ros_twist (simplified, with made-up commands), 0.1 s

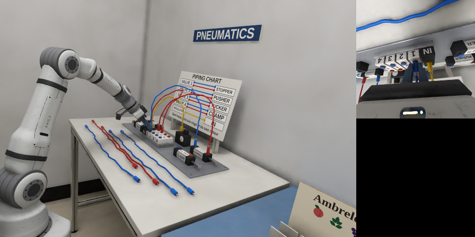R 668 -87 898, 49 -45 -74, 69 73 1, 13. Base. Camera -343 -658 1240, 90 37 -24, 40 -91 11

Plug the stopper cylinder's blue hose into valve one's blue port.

twist: {linear: {x: 0.000, y: 0.000, z: 0.000}, angular: {x: 0.00, y: 0.00, z: 0.00}}
gripper: {position: 0.000}
cmd_vel: {linear: {x: 0.000, y: 0.000}, angular: {z: 0.00}}
